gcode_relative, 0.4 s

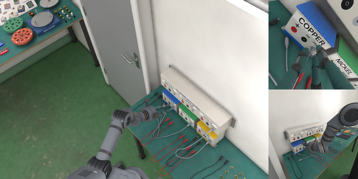R 411 -532 888, 0 -88 -48, 0 -48 88, 25. Base. Camera -430 100 2564, 53 -27 -80, -60 -79 -14

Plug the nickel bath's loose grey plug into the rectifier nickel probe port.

G91 G1 X12.8 Y7.9 Z2.8 A0.0 B0.0 C10.0 S24.7
